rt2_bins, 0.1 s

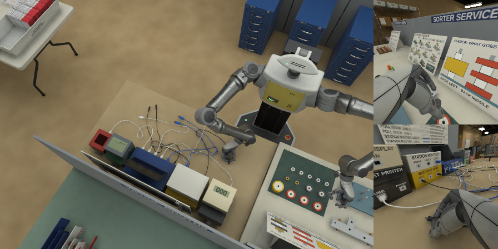R 527 -140 5, 56 31 -77, 49 -87 0, 0, tips 18 39 122, 19 61 123, 7 47 73, -11 44 64. L 559 459 222, 46 -27 -85, -50 -87 0, 12, tips 16 -31 122, 18 -71 123, 7 -47 80, -11 -43 71. Base. Camera 1136 -30 1838, -36 -24 -90, -46 89 -5

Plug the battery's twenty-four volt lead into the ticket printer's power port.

0 135 129 136 128 128 121 255 128 129 128 128 128 128 128 128 127 128 128 128 128 128 128 128 128 128 227 128 128 128 128 128 128 128 128 128 128 128 128 128 128 128
